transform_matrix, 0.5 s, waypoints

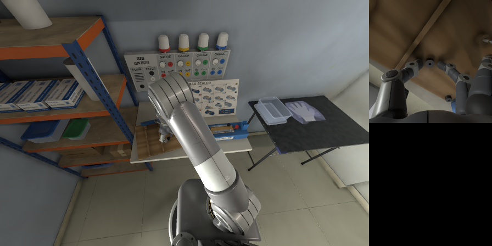R 509 287 873, 0 0 -100, 83 -55 0, 34, tips 0 -30 176, 30 123 159, 0 27 178, -30 124 157. Base. Camera 15 158 1683, 61 1 -79, 2 -100 0
matrix: 0.552 0.834 -0.005 0.509 0.834 -0.552 0.000 0.287 -0.003 -0.004 -1.000 0.873; gripper: 0.034; thumb: 0.000 -0.030 0.176; index: 0.030 0.123 0.159; middle: 0.000 0.027 0.178; ring: -0.030 0.124 0.157
base: 0.000 0.000 0.000

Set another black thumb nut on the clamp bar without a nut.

matrix: 0.564 0.826 0.000 0.509 0.826 -0.564 -0.002 0.287 -0.002 0.001 -1.000 0.872; gripper: 0.022; thumb: 0.000 -0.023 0.176; index: 0.030 0.125 0.156; middle: 0.000 0.021 0.178
